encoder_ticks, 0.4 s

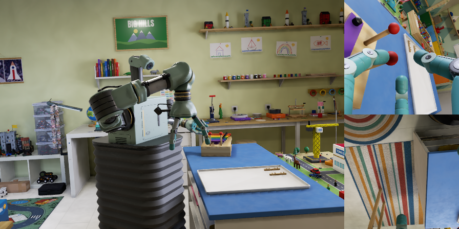R joints 110 51 -85 105 -122 135 97, 443 -274 330, 0 0 -100, 0 100 0, 142, tips 0 -82 147, 71 41 147, -71 41 147. L joints 108 140 -104 50 -52 100 -131, 3 755 187, 97 4 -23, 23 1 97, 37, tips 0 26 146, 23 -13 147, -23 -13 147. Torso joints 366. Base. Camera 1025 -1243 557, -54 83 -11, 84 54 -5
3302,2630,1082,3246,658,3587,3149,142,0,-82,147,71,41,147,-71,41,147,3282,3646,861,2611,1451,3191,561,37,0,26,146,23,-13,147,-23,-13,147,366,0,0,2048

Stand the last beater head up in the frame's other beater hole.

3302,2630,1082,3245,658,3587,3149,142,0,-82,147,71,41,147,-71,41,147,3170,3658,947,2622,1477,3243,593,37,0,26,146,23,-14,147,-23,-14,147,366,0,0,2048
